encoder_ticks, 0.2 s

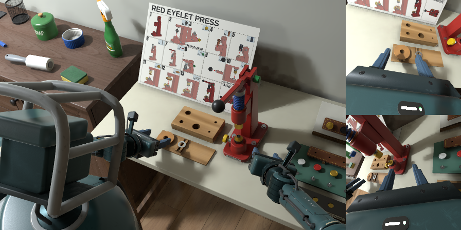R joints 89 44 -115 101 17 -15 -83, 575 -86 911, 64 59 -50, 48 -81 -34, 48. L joints 32 58 -64 127 -1 -70 -100, 475 242 860, 82 8 -57, 10 -99 0, 67. Torso joints 380. Base. Camera -99 -454 1877, 48 51 -72, 65 -75 -10
3062,2547,741,3200,2246,1876,1102,48,2414,2708,1325,3488,2035,1247,915,67,380,0,0,2048

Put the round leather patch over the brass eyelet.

3062,2546,740,3199,2247,1877,1102,48,2417,2689,1321,3434,2029,1283,913,67,380,0,0,2048
